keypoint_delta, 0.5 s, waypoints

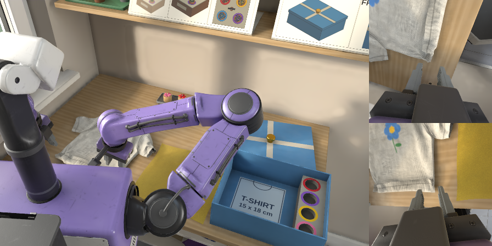R -210 763 718, -15 95 27, 92 23 -31, 35. L -446 772 793, 10 98 18, -35 21 -92, 36. Base. Camera 841, 1 64 77, 100 -1 0

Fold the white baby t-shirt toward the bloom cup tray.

R478503565522519457523502452 L530486532517495463451514469 B500500500
